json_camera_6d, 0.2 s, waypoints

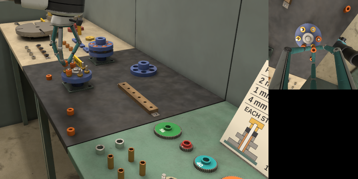R -272 -108 1168, -4 90 42, -87 17 -45, 15, tips 0 -13 197, 13 8 198, -11 8 198. Base. Camera 524, 1 -90 -44
{"arm": {"position": [-0.272, -0.108, 1.168], "rotation": [0.484, 0.391, -0.783, -0.874, 0.171, -0.455], "gripper": 0.015, "thumb": [0.000, -0.013, 0.197], "index": [0.013, 0.008, 0.198], "middle": [-0.011, 0.008, 0.198]}, "base": [0.000, 0.000, 0.000]}

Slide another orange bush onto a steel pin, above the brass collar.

{"arm": {"position": [-0.272, -0.101, 1.171], "rotation": [0.484, 0.391, -0.783, -0.874, 0.172, -0.455], "gripper": 0.049, "thumb": [0.000, 0.018, 0.184], "index": [-0.033, -0.018, 0.170], "middle": [0.032, -0.019, 0.170]}, "base": [0.000, 0.000, 0.000]}
